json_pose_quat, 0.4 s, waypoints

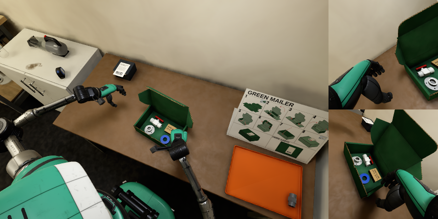R 484 -49 133, -1 0 -100, 83 56 -1, 43, tips 15 18 124, 21 75 126, 4 76 126, -13 76 122, -28 78 109. L 508 325 196, 12 -21 -97, -99 -3 -12, 63, tips 15 -8 124, 21 -86 125, 4 -86 125, -13 -86 122, -27 -88 109. Base. Camera 240 -224 1027, 36 32 -87, 56 -83 -7
{"right": {"position": [0.484, -0.049, 0.133], "rotation": [0.003, -0.471, -0.882, 0.003], "gripper": 0.043, "thumb": [0.015, 0.018, 0.124], "index": [0.021, 0.075, 0.126], "middle": [0.004, 0.076, 0.126], "ring": [-0.013, 0.076, 0.122], "little": [-0.028, 0.078, 0.109]}, "left": {"position": [0.508, 0.325, 0.196], "rotation": [0.031, 0.707, -0.696, 0.118], "gripper": 0.063, "thumb": [0.015, -0.008, 0.124], "index": [0.021, -0.086, 0.125], "middle": [0.004, -0.086, 0.125], "ring": [-0.013, -0.086, 0.122], "little": [-0.027, -0.088, 0.109]}, "base": [0.000, 0.000, 0.000]}

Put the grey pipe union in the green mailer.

{"right": {"position": [0.495, -0.155, 0.127], "rotation": [-0.008, -0.651, -0.759, 0.010], "gripper": 0.059, "thumb": [0.015, 0.010, 0.124], "index": [0.021, 0.083, 0.126], "middle": [0.004, 0.084, 0.126], "ring": [-0.013, 0.085, 0.122], "little": [-0.028, 0.087, 0.109]}, "left": {"index": [0.021, -0.085, 0.125], "ring": [-0.013, -0.087, 0.122], "little": [-0.027, -0.087, 0.109]}}
